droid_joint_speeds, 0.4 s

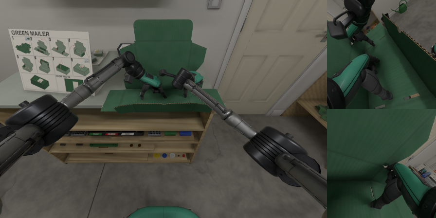R joints 58 15 -52 77 -9 -85 72, 674 -138 895, 30 -19 -94, 80 -49 35, 69, tips 14 -12 122, 15 101 125, 6 44 75, -10 40 66, -21 39 60. L joints 75 16 -58 49 89 -75 -63, 617 55 872, 2 1 -100, -9 100 1, 74, tips 14 13 122, 15 -108 123, 6 -44 74, -10 -41 66, -22 -39 60. Torso joints 239. Base. Head 0 39. Camera 133 1 1292, 69 1 -72, 1 -100 0

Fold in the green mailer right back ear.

[0.01, 0.00, 0.01, 0.02, 0.01, -0.01, -0.01, 0.45, 0.000, 0.000, 0.000, 0.004, -0.001, 0.001, 0.000, 0.000, 0.000, 0.000, 0.000, 0.000, 0.000, 0.000, 0.000, 0.00, 0.00, 0.00, 0.01, 0.00, 0.00, 0.00, 0.39, 0.000, 0.000, 0.000, 0.000, 0.000, 0.000, 0.000, 0.000, 0.000, 0.000, 0.000, 0.000, 0.000, 0.000, 0.000, 0.000, 0.000, 0.000, 0.000, 0.00, 0.00]
